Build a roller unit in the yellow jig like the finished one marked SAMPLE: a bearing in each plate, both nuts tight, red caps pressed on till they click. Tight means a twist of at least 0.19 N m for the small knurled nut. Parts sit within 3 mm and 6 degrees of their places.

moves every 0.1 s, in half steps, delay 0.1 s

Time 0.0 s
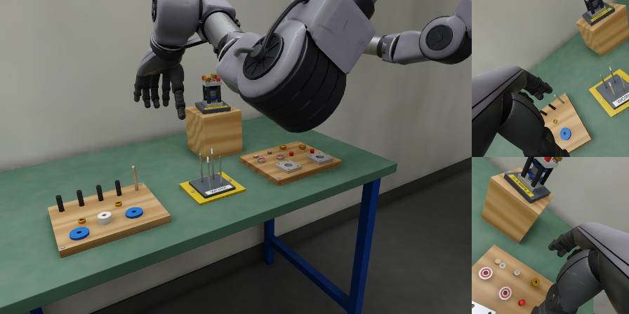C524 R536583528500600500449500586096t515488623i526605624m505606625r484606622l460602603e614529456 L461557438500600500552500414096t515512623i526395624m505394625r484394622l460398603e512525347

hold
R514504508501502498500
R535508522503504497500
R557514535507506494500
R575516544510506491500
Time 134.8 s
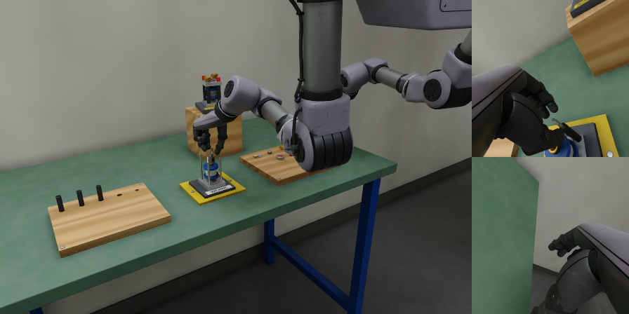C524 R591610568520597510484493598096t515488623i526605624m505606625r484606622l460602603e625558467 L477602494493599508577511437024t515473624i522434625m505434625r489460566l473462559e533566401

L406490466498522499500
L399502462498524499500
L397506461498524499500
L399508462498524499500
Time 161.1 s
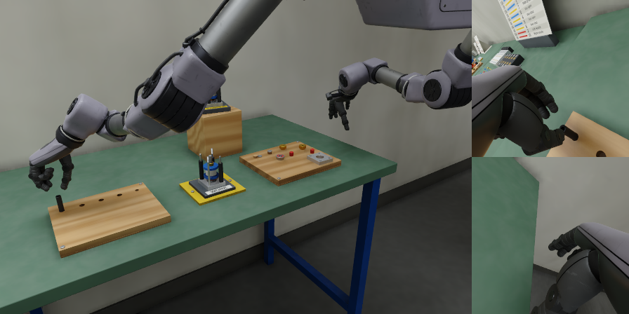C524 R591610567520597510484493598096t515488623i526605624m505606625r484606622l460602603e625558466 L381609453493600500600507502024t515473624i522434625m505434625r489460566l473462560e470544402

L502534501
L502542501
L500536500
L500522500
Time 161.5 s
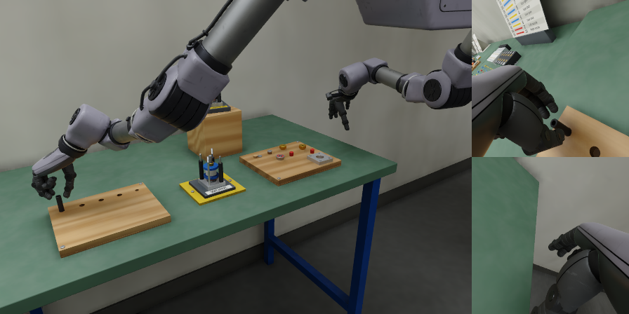C524 R591610568520597510484493598096t515488623i526605624m505606625r484606622l460602603e625558466 L381617453493600500600507502024t515473624i522434625m505434625r489460566l473462560e472545406

hold
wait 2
Lt500499500m500502500
Lt500495500i500504500m500505500
Lm500505500
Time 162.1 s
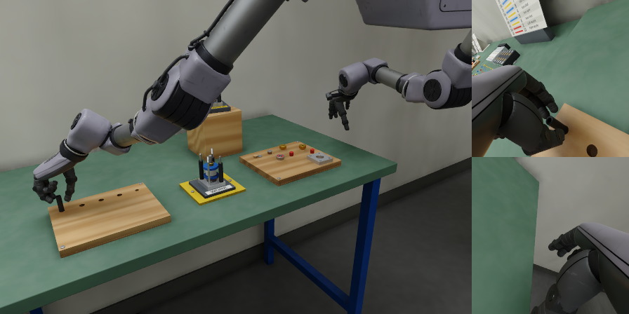C524 R591610567520597510484493598096t515488623i526605624m505606625r484606622l460602603e625558466 L381618454493600500600507502024t515473624i522434625m505434625r489460566l473462560e472545409

Lt500496500i500504500m500505500
Lt500496500i500504500m500505500
Lt500496500i500504500m500505500
Lt500496500i500504500m500505500
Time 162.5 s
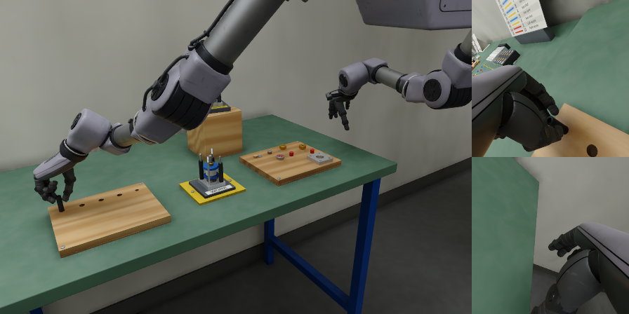C524 R591610567520597510484493598096t515488623i526605624m505606625r484606622l460602603e625558466 L381618453493600500600507502012t515467624i522439625m505441626r489460566l473462560e472545409

Lt500501500i500504500m500501499
Li500504500m500500499
Li500504500
Li500505500
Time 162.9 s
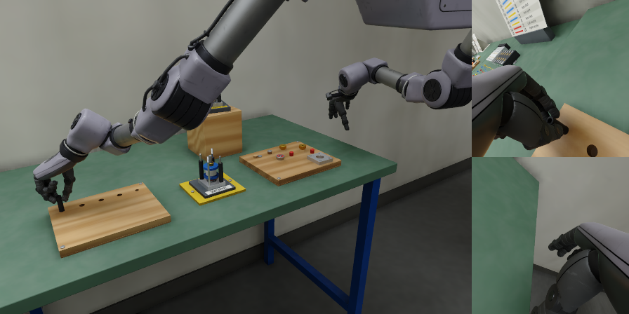C524 R591610567520597510484493598096t515488623i526605624m505606625r484606622l460602603e625558466 L381618453493600500600507502009t515467624i521444625m505443625r489460566l473462560e472545409

Lt500495499i500501499m500501499
Lt501490498i500502499m500503499r500500498l500500498
Lt501491498i500501499r500500497
L500496500t501492498i500503499m500504499r500500497l500500497
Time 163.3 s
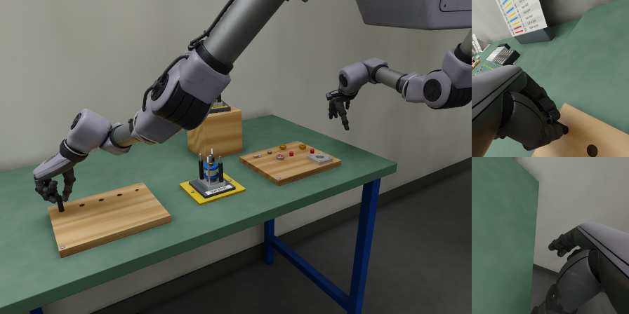C524 R591610567520597510484493598096t515488623i526605624m505606625r484606622l460602603e625558466 L381618453493600500600507502006t515466624i521445625m505443625r489460566l473462559e472545409

L500480500t501492497i500505498m500506497r500500497
L498462499t501491497r500500497l500500498
L498452499t500490497i500505498m500507497r500500497l500500498
L500454500m500506498r500500497l500500498
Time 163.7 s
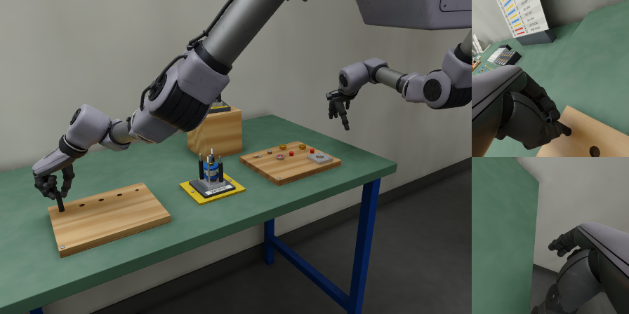C524 R591610567520597510484493598096t515488623i526605624m505606625r484606622l460602603e625558467 L381614453493600500600507502005t516464624i521446625m505444625r489460561l473462556e471545405

L500472500t500489496i500505498m500507497r500499497l500499498
Lt500490497i500504499m500506498r500499497l500499498
Lm500506497l500499498
Lr500499498l500499498
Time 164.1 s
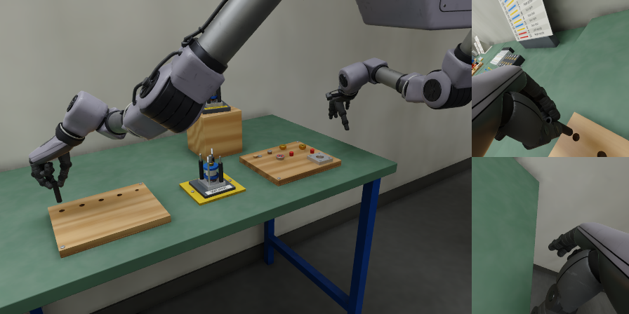C524 R591610567520598510484493598096t515488623i526605624m505606625r484606622l460602603e625558467 L381608453493600500600507502004t515464624i521446625m505444625r488459557l473461553e470543400

L504498501m500507497
L519486505500502500500
L541474511500506500500
L566470518498512499500r500499500l500499499
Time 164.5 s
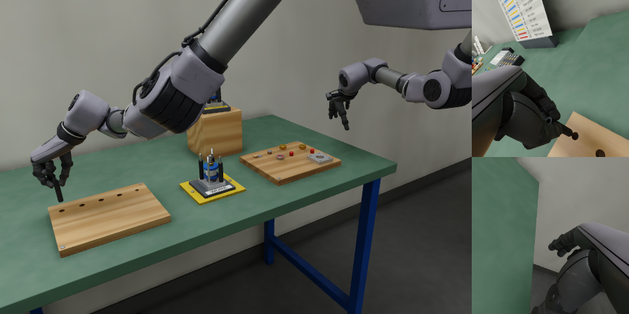C524 R591610568520597510484493598096t515488623i526605624m505606625r484606622l460602603e625558467 L383607454493600500600507501004t515464624i521446625m505444625r488458556l472460551e470543399

L585470524498516499500t501488496i500505498m500508496
L593472527499520497500t501486496i500506498
L596474528499522497500t501486495m500509496
L594476527498520499500
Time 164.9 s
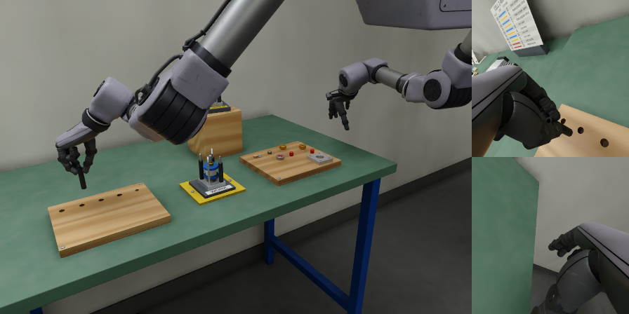C524 R591610567520598510484493598096t515488623i526605624m505606625r484606622l460602603e625558467 L399600459492600500599508490004t515464624i521447625m505444625r488457556l472460551e472544387

L598476529498520499500
L598478529499520497500
L598478529499522497500
L594480527498522499500
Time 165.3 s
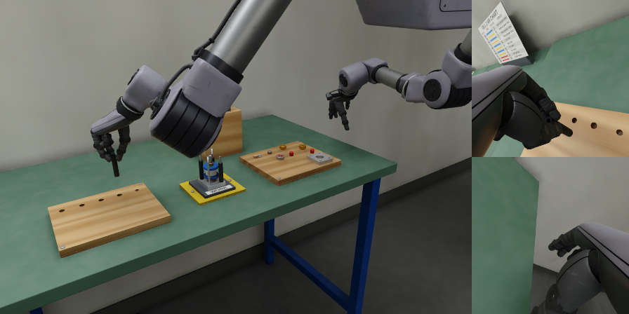C524 R591610567520597510484493598096t515488623i526605624m505606625r484606622l460602603e625558467 L420595465492600500597508475004t515464624i521447625m505444625r488457556l472460551e479548382

L596482528498520499500
L596482528498520499500
L596482528498520499500
L596482528498520499500t499487496i500503499m500510495
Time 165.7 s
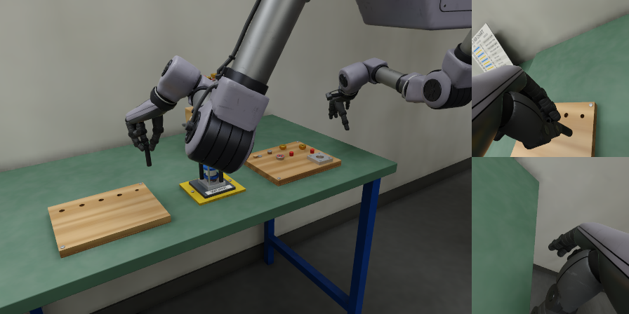C524 R591610568520597510484493598096t515488623i526605624m505606625r484606622l460602603e625558467 L441590470492600500592507461002t516463624i521449624m505443626r488457556l472460551e492556383

L598484529500520500500
L596488528500520500500
L596490528498520499500
L584498526498516499500m500511494
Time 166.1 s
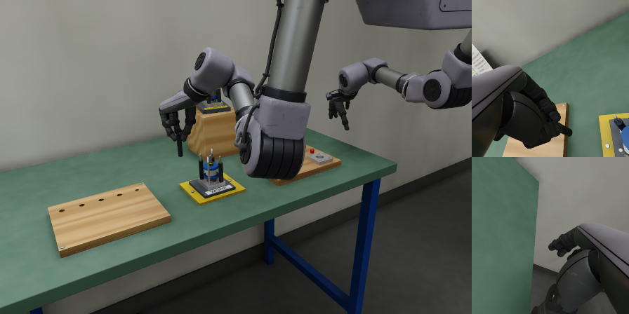C524 R591610567520597510484493598096t515488623i526605624m505606625r484606622l460602603e625558466 L461587476491600500585508447002t516463624i521449624m505443626r488457556l472460551e514564390

L566504518500508500500t499492497i500500499m500509495
L539506510
L516504504500502500500
L504502501
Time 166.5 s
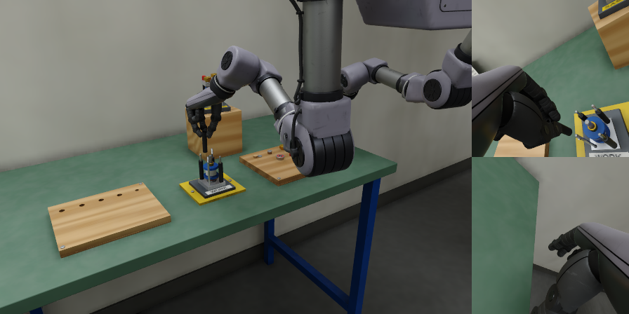C524 R591610567520597510484493598096t515488623i526605624m505606625r484606622l460602603e625558466 L476587481491600500581507441003t516464624i521448624m505443625r488457556l472460551e534566397

hold
hold
hold
hold
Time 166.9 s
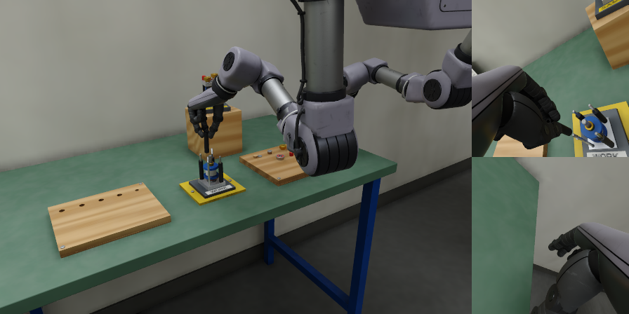C524 R591610567520597510484493598096t515488623i526605624m505606625r484606622l460602603e625558466 L476587481491600500580508441003t516464624i521448624m505443625r488457556l472460551e535566397

L500502500499500497500
L499504502496500494500
L497508503495500496500t498492497i500500501
L499508504495500496500
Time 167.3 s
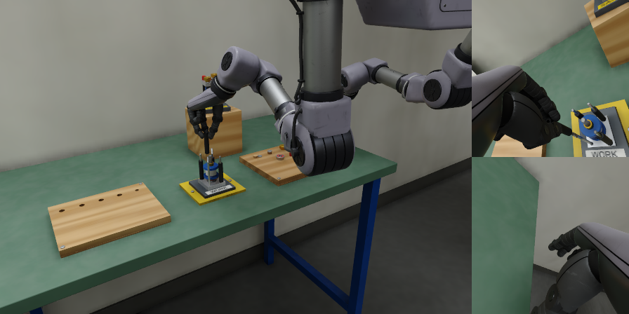C524 R591610567520597510484493598096t515488623i526605624m505606625r484606622l460602603e625558466 L476588481493600499580504441003t516464624i521448624m505443625r488457556l472460551e534566398

L500508500
L500508500
L500510500
L500510500
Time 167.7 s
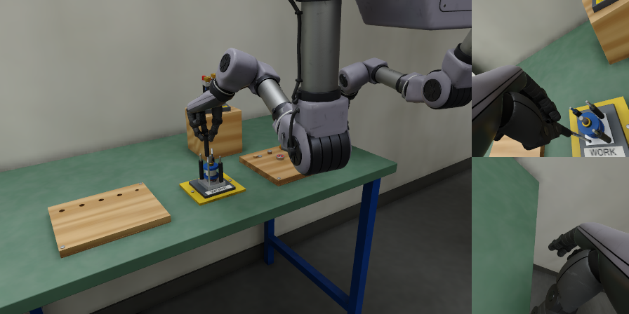C524 R591610567520597510484493598096t515488623i526605624m505606625r484606622l460602603e625558466 L476590481495600497580502441004t515464624i521448625m505443625r488457556l472460551e533566398

L500510500
L500500500t500490497m500510495
Lt500489497i500501499
hold
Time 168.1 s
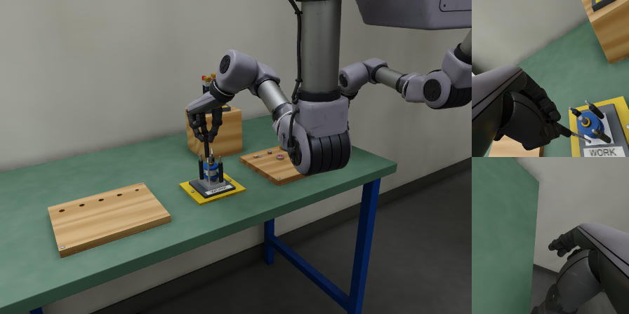C524 R591610567520597510484493598096t515488623i526605624m505606625r484606622l460602603e625558467 L476590481495600497580502441004t515464624i521448625m505444625r488457556l472460551e533566398

hold
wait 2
Lt499491497i500499500
L500498500m500509495
L502496501
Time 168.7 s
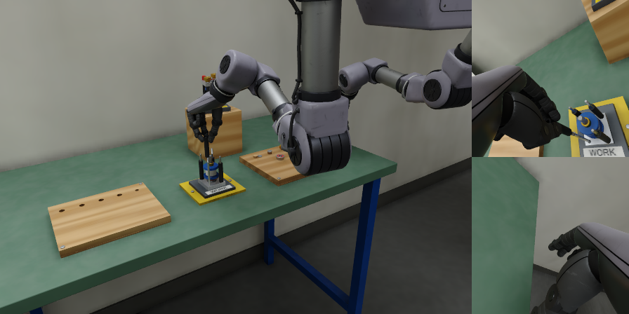C524 R591610567520597510484493598096t515488623i526605624m505606625r484606622l460602603e625558466 L476590481495600497580502441004t515464624i521448624m505443625r488457556l472460551e533566398

L502500501t499492498m500509496
L502506501t499496499i500501500m500506498
L501510498r500500501l500500501
L501512498t499495499r500501501l500501501
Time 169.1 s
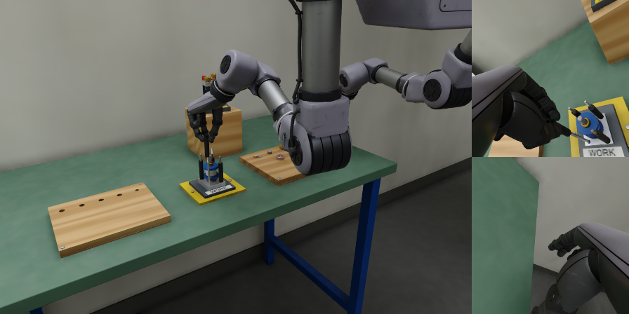C524 R591610568520597510484493598096t515488623i526605624m505606625r484606622l460602603e625558466 L476590481494600497580503441004t515465624i521448624m505443625r488457556l472460551e533566398

L501498498t499492498i500502500m500507497
hold
L499496502t500491497i500502499m500508496r500499499l500499499
hold
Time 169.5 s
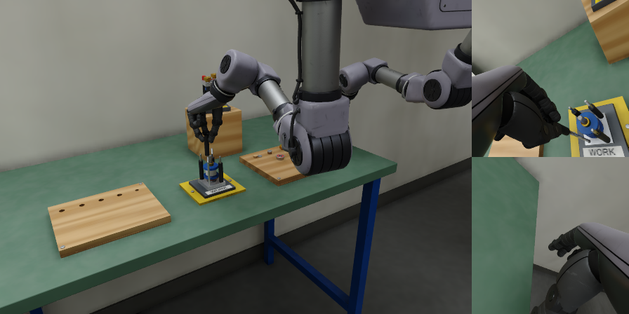C524 R591610568520597510484493598096t515488623i526605624m505606625r484606622l460602603e625558466 L476590481495600497580502441003t514465624i521449624m505444625r488458557l472460552e533566398

hold
hold
L500494500t501490497i500501500m500509496
L500488500
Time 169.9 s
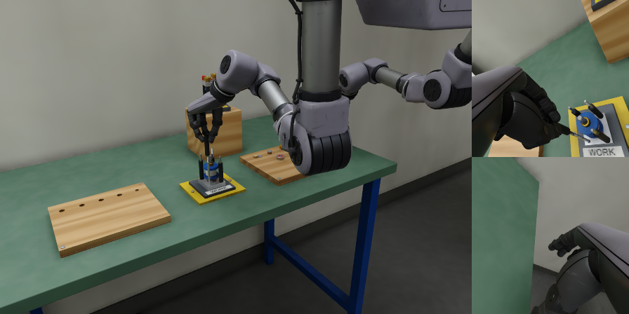C524 R591610567520597510484493598096t515488623i526605624m505606625r484606622l460602603e625558466 L476590481495600497580502441003t514465624i521450624m505444625r488457556l472459551e533566398

L500486500
L500490500
L500494500
L500496500
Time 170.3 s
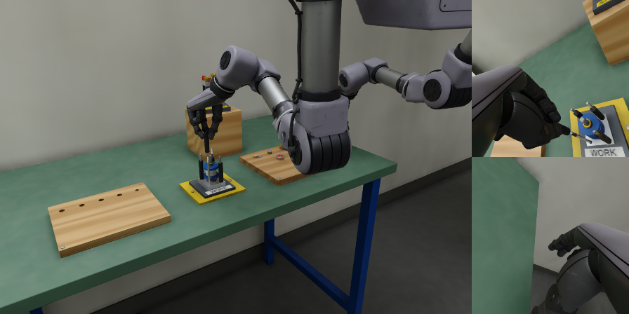C524 R591610567520597510484493598096t515488623i526605624m505606625r484606622l460602603e625558466 L476588481495600497580502441003t515465624i521450624m505444625r488457556l472459551e533566399

L500496500
hold
hold
hold
L498502499501498496500
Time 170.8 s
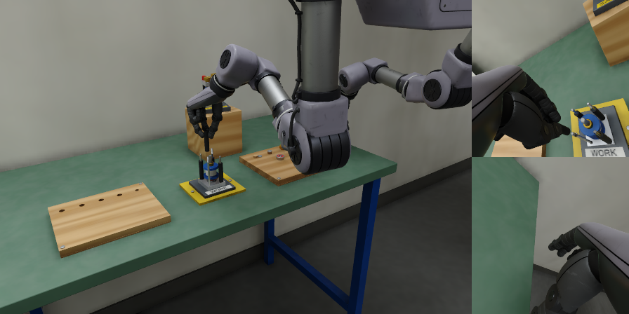C524 R591610567520597510484493598096t515488623i526605624m505606625r484606622l460602603e625558466 L476587481495600497580502441003t515465624i521450624m505444625r488457556l472459551e533566399

L494506498507498488500
L493510497508500484500
L495512496507500488500t501489497
L498510499505500493500t501490497
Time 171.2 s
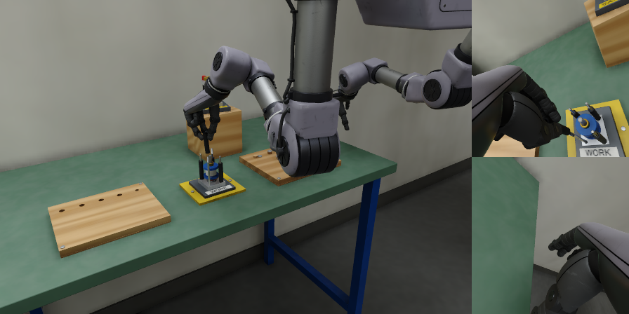C524 R590610567520598510484493598096t515488623i526605624m505606625r484606622l460602603e625558467 L476589481503600501581498441003t515465624i521450624m505444625r488457556l472459551e527566396

L500510500
L500512500t500490497
L500512500
L500510500
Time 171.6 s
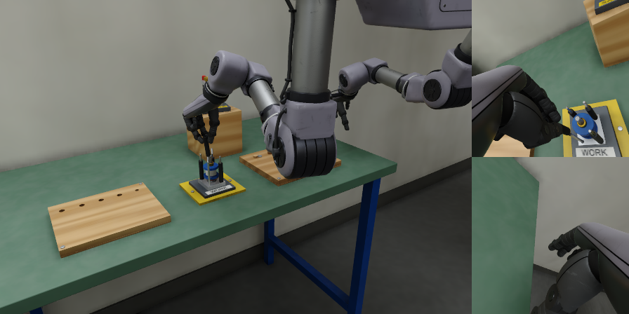C524 R591610567520597510484493598096t515488623i526605624m505606625r484606622l460602603e625558466 L476591481505600503581498441003t515464624i521450624m505444625r488457556l472459551e525566394

L500500500t500489496i500502499m500510495
Lt500488496
hold
hold
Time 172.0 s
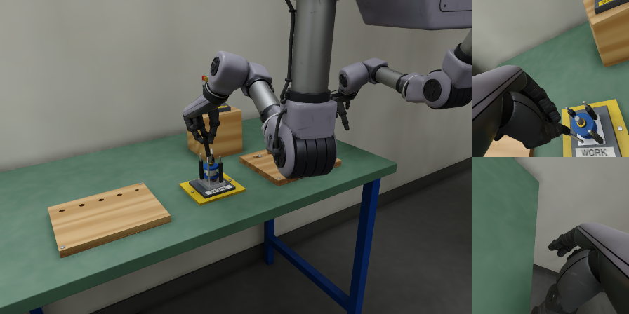C524 R591610567520597510484493598096t515488623i526605624m505606625r484606622l460602603e625558466 L476591481505600503581498441002t516464624i521450624m505444625r488457556l472459551e526566394

hold
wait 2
L501498496
L500494494501500498500
L500492494
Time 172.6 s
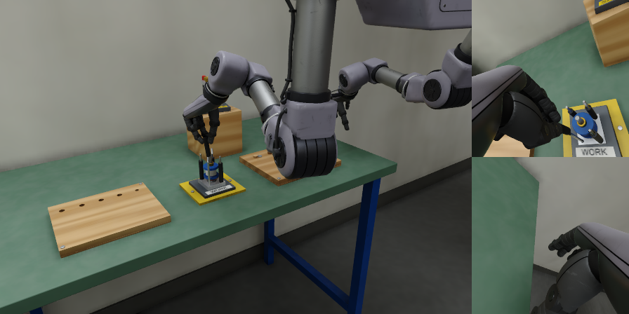C524 R591610568520597510484493598096t515488623i526605624m505606625r484606622l460602603e625558466 L476591480505600503581497441002t516464624i521450624m505444625r488457556l472459551e526566394

L500496496
L500504500
L500510500
L500510500t499487496m500511494
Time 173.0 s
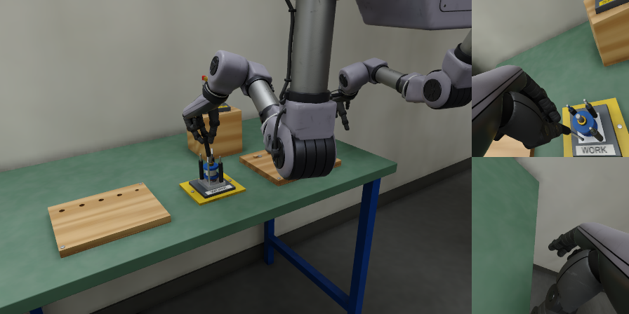C524 R591610567520597510484493598096t515488623i526605624m505606625r484606622l460602603e625558466 L476591480506600503581497441002t516464624i521450624m505444625r488457556l472459551e525566393

hold
L500500500t500486495m500512494
hold
Lm500511494
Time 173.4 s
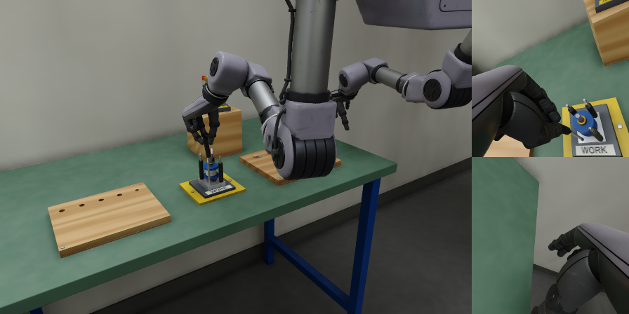C524 R591610567520597510484493598096t515488623i526605624m505606625r484606622l460602603e625558466 L476591480506600503581497441002t515464624i521450623m505444625r488457556l472459551e525565392

hold
hold
hold
L502492501
L502486501
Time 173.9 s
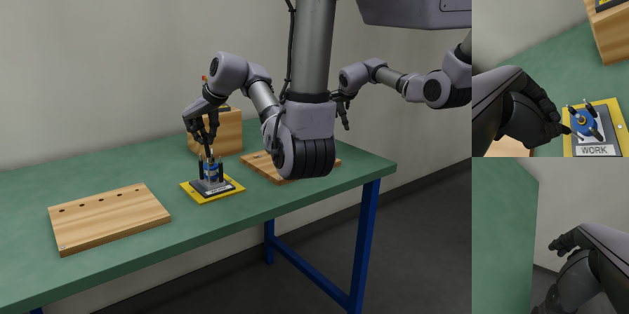C524 R591610567520597510484493598096t515488623i526605624m505606625r484606622l460602603e625558466 L476591480506600503581497441002t516464624i521450623m505444625r488457556l472459551e525565392

L501484503502500501500
L499486502
L499490502
L499494502
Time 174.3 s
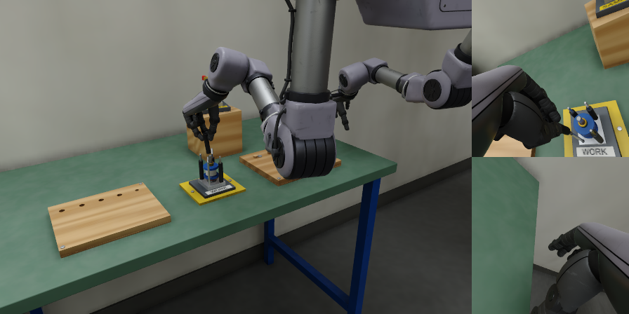C524 R591610567520597510484493598096t515488623i526605624m505606625r484606622l460602603e625558466 L476588480505600504581498441002t516464624i521450623m505444625r488457556l472459551e525566393

hold
L500498500
hold
hold
hold
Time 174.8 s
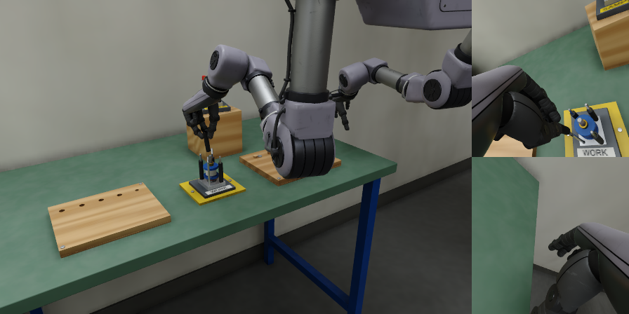C524 R591610567520597510484493598096t515488623i526605624m505606625r484606622l460602603e625558466 L476587480505600504581498441002t516464624i521450623m505444625r488457556l472459551e525566394

L500502500
L499506497501500498500t499486496m500512494
L499510497
L498512499
L500510500
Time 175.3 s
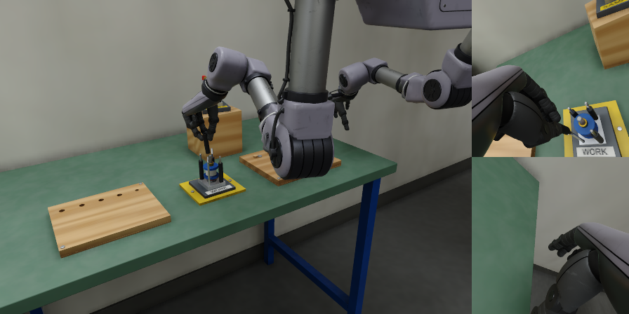C524 R591610567520598510484493598096t515488623i526605624m505606625r484606622l460602603e625558466 L476589480506600504581497441002t515464624i521450623m505444625r488457556l472459551e524565393

L500510500
L500512500
L500512500
L500508500
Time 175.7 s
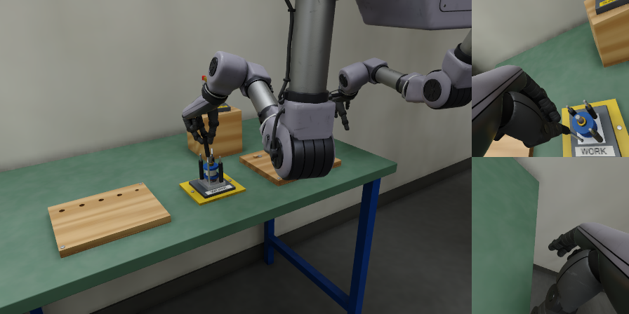C524 R591610567520597510484493598096t515488623i526605624m505606625r484606622l460602603e625558466 L476591480506600504581497441002t515464624i521450623m505444625r488457556l472459551e524565392

hold
hold
hold
L502524501
L502550501498502499500
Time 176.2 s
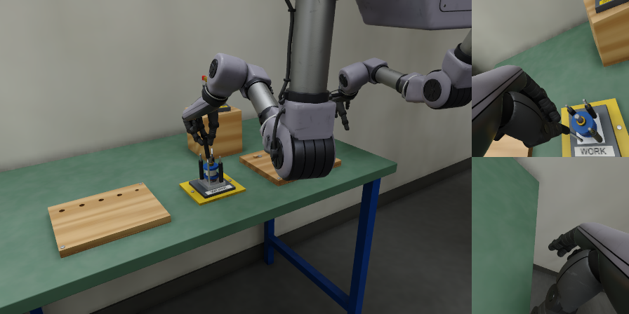C524 R591610567520597510484493598096t515488623i526605624m505606625r484606622l460602603e625558466 L476592480506600504581497441002t515464624i521450623m505444625r488457556l472459551e524565392

L502562501
L501568498
L500564496
L498554495
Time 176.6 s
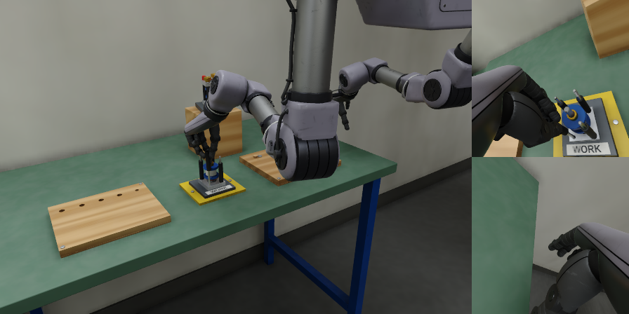C524 R591610568520597510484493598096t515488623i526605624m505606625r484606622l460602603e625558467 L476604481507600503580496440002t516464625i521450624m505444625r488457556l472459551e526565391

L498532495
hold
hold
hold
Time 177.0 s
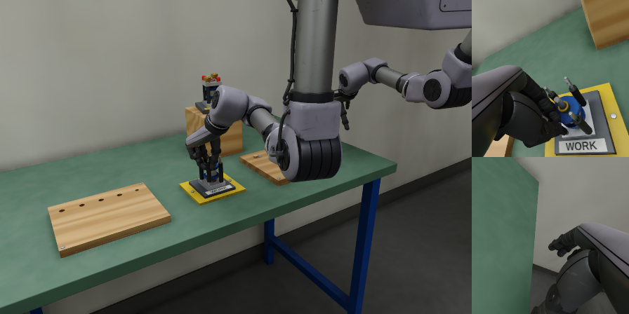C524 R591610568520597510484493598096t515488623i526605624m505606625r484606622l460602603e625558466 L476611481506600503580497440002t516464625i521450624m505444625r488457556l472459551e527565390

L499500497
hold
Lt498486495i500501500
hold
L501500498
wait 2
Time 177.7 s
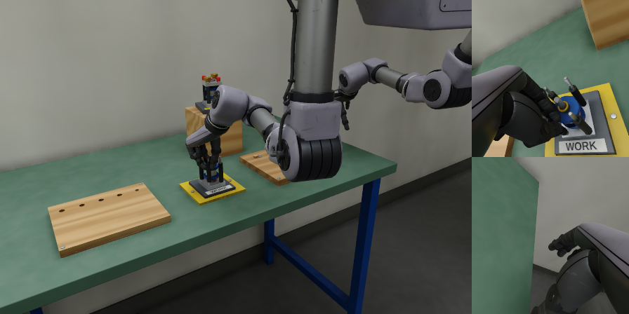C524 R591610568520597510484493598096t515488623i526605624m505606625r484606622l460602603e625558466 L476611481506600503580497440002t515464625i521450624m505444625r488457556l472459551e527565390

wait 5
Lt499489496m500510496
Lt499496499i500501500m500504499
Lt500501500i500499500m500500499
Lm500500499
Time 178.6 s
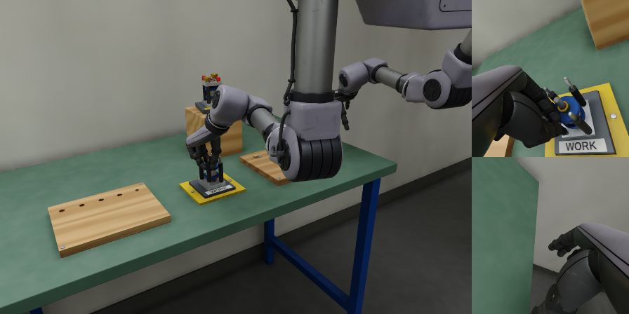C524 R591610568520597510484493598096t515488623i526605624m505606625r484606622l460602603e625558466 L476611481506600503580497440003t515464625i521450624m505443625r488457556l472459551e527565390

Lt500501500i500498500m500499500
L500500500
Lt500503500i500497500m500498500
Lt500506499i501490500m500494499r500501502l500501502
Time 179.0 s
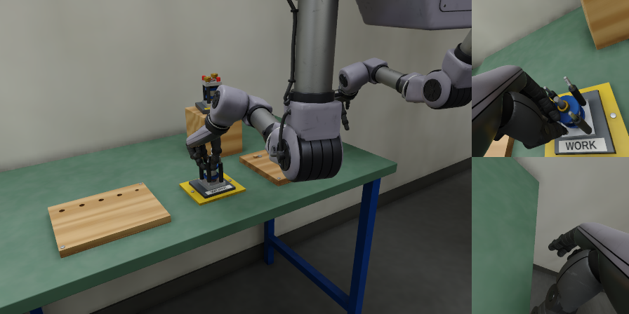C524 R591610568520597510484493598096t515488623i526605624m505606625r484606622l460602603e625558466 L477611481506600503580497440007t515466625i521448624m505441625r488457556l472459551e527565390

Lt500507500i502484501m500490500r500501505l501502505
Li501488501m500494500r500501505l501503505
Lt500502500i500495501m500498501r500501505l500502505
Lr500501505l500501504
